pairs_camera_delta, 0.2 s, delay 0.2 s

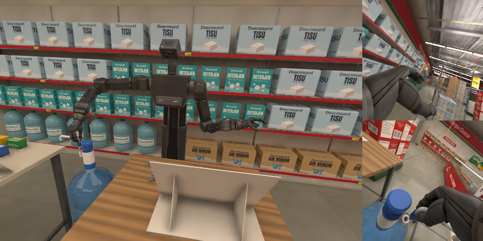R -587 113 959, 6 97 25, -20 25 -95, 4, tips 13 30 104, 20 48 106, 5 46 105, -9 36 47, -18 35 43. L 463 34 965, 72 40 -58, -68 60 -43, 60, tips 13 -3 105, 20 -76 105, 6 -76 106, -8 -34 55, -17 -32 50. Base. Camera 574, 5 -95 -30

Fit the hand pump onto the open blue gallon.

R: position x=+2 y=+3 z=+0 rotation rx=-0.2 ry=-0.2 rz=+0.1 grip=-4 thumb thumb_x=+1 thumb_y=+10 thumb_z=-3 index index_x=-1 index_y=-7 index_z=-3 middle middle_x=+0 middle_y=-3 middle_z=-1 ring ring_x=+0 ring_y=+0 ring_z=+0 little little_x=+0 little_y=+0 little_z=+0 | L: position x=+0 y=+0 z=+0 rotation rx=+0.0 ry=+0.0 rz=+0.0 grip=+1 thumb thumb_x=+0 thumb_y=+0 thumb_z=+0 index index_x=+0 index_y=+0 index_z=+0 middle middle_x=+0 middle_y=+1 middle_z=+0 ring ring_x=+0 ring_y=+0 ring_z=+0 little little_x=+0 little_y=-1 little_z=+0 | base forward=+0 left=+0 turn_left=+0.0
